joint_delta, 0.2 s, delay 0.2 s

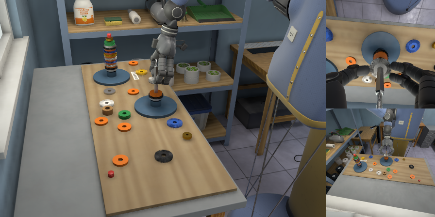R joints 125 34 -123 134 -61 -1 84, 613 -134 134, 23 4 -97, -18 98 0, 46, tips 0 -37 160, 15 32 161, -15 32 161. Torso joints 625. Base. Camera 732 974 668, -11 -85 -51, -99 12 2

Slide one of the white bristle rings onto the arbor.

R463494477520518394513484t500504498i500497499m500497499 B500500500
